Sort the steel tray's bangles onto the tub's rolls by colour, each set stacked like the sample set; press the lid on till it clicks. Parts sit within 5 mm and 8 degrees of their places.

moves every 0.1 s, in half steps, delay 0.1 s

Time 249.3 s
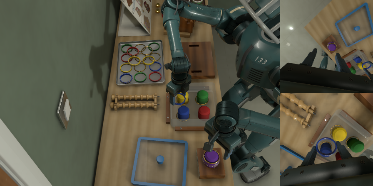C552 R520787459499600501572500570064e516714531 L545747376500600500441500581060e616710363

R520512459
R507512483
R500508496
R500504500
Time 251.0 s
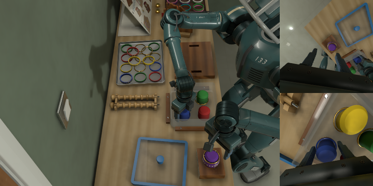C552 R523804453500600500572500570072e514723523 L545746376500600500441500581060e616710363

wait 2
R500474500
R499448502
R494428515
R486422533
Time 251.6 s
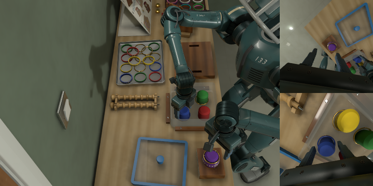C552 R523797454500600500572500570072e515720524 L545746376500600500441500581060e616710363

R475446562e503472570
R465482586499498497500e500490591
R459500596e500506600
R455504599499498497500e504512600
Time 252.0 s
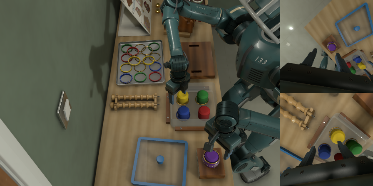C552 R516787469501600499571500570072e515715539 L545747376500600500441500581060e616711363

R458504598
R458502598499498497500
R459502596
R458506598500498500500
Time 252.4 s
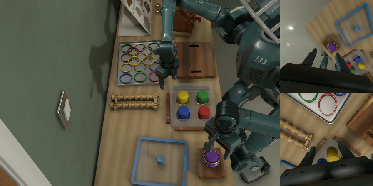C552 R507788491503600498570500571072e518718562 L545746376500600500441500581060e616710363

R459508596500498500500e533522577
R460512594499498497500e535520569
R458516598
R458518598501498498500
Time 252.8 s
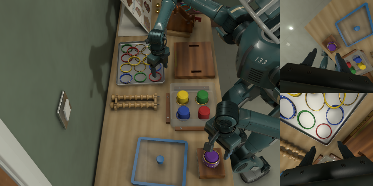C552 R497791515504600496569500572072e527726584 L545746376500600500441500581060e616710363

R460520594501498498500
R458520593
R462518586498500499500
R469514574498498499500
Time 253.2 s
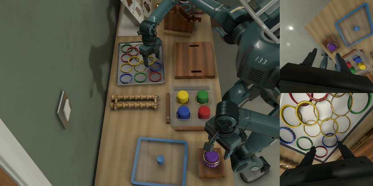C552 R489795533506600496568499573072e532731592 L545746376500600500441500581060e616710363

R480510548
R489506524
R495502509
R498500504
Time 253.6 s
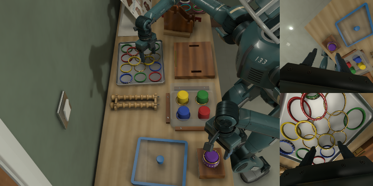C552 R485796542506600495568499574072e536734596 L545746376500600500441500581060e616710363

hold
hold
R499524502e496496495
R498544504498500499500
R499534502
